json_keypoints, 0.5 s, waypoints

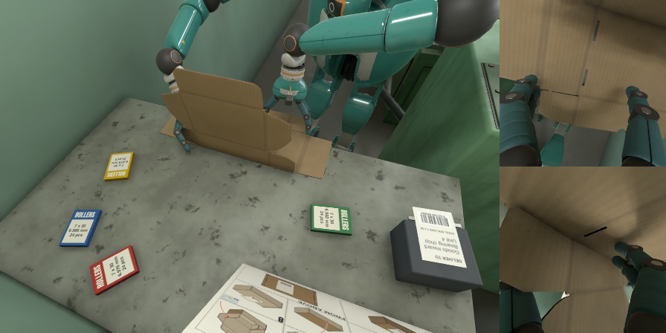R 615 -209 828, 30 61 -73, -92 40 -5, 91, tips 0 -55 146, 12 54 146, -12 53 147. L 442 -32 843, 22 4 -98, 40 -91 5, 126, tips 0 75 146, 12 -74 146, -12 -74 147. Base. Camera 920 217 1378, -45 -37 -81, -58 81 -5
{"right": {"points": [578.8, -282.5, 915.8, 665.9, -231.2, 830.5, 563.9, -187.0, 825.5], "thumb": [0.0, -54.5, 145.6], "index": [11.5, 54.4, 146.3], "middle": [-11.5, 53.2, 146.8]}, "left": {"points": [416.0, -36.6, 960.4, 471.6, -98.3, 847.2, 412.5, 35.1, 839.6], "thumb": [0.0, 75.4, 145.6], "index": [11.5, -74.1, 146.4], "middle": [-11.5, -73.7, 146.6]}, "base": [0.0, 0.0, 0.000]}

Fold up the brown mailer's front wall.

{"right": {"points": [571.7, -277.7, 895.6, 663.9, -230.0, 811.3, 556.0, -183.1, 802.5], "thumb": [0.0, -54.3, 146.4], "index": [11.5, 67.5, 145.3], "middle": [-11.5, 53.5, 146.8]}, "left": {"points": [268.2, -64.8, 910.1, 355.9, -124.1, 817.9, 297.6, 7.2, 793.3], "thumb": [0.0, 75.3, 145.7], "index": [11.5, -73.8, 146.6], "middle": [-11.5, -73.2, 147.0]}, "base": [0.1, 0.0, 0.000]}
